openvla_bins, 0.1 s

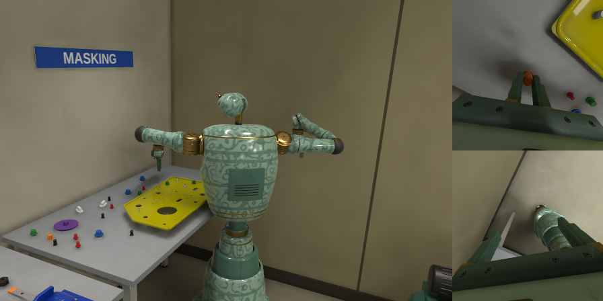R 434 17 2133, -3 97 25, 37 24 -90, 110. L -434 110 2231, -3 96 26, 3 26 -96, 18. Base. Camera 794, 3 -97 -26

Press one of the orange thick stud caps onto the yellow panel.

128 128 128 128 128 128 255 142 129 118 128 128 128 0 128 128 128
